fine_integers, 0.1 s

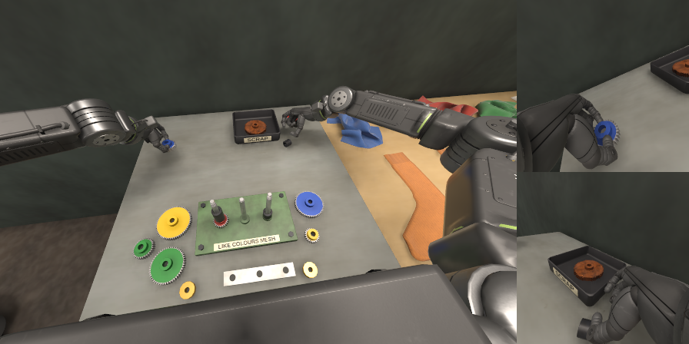R 594 -177 43, -18 51 -84, 94 34 0, 23, tips 14 15 91, 13 64 91, 5 37 62, -8 34 55, -18 33 50. L 540 209 81, 5 -29 -96, -98 -17 0, 12, tips 15 -22 91, 14 -55 92, 6 -38 53, -9 -36 47, -18 -35 43. Base. Camera 127 -10 454, 59 -8 -80, -14 -99 0
59413,-17666,4347,-15187,-21568,-4515,2280,1365,1496,9053,1341,6402,9114,540,3671,6225,-806,3393,5518,-1770,3257,4974,53977,20939,8134,22462,-18855,3346,1240,1516,-2181,9083,1436,-5549,9187,562,-3812,5256,-893,-3586,4689,-1847,-3550,4285,0,0,0

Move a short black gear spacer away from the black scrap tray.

57487,-20093,3630,-14316,-21289,-4794,2294,1365,1417,9041,1331,6419,9086,542,3679,6175,-807,3396,5547,-1730,3261,4927,53978,20963,8171,22464,-18847,3348,0,1526,-3583,8481,1736,-4052,8386,563,-3764,5283,-910,-3602,4657,-1813,-3553,4296,-18,4,-1
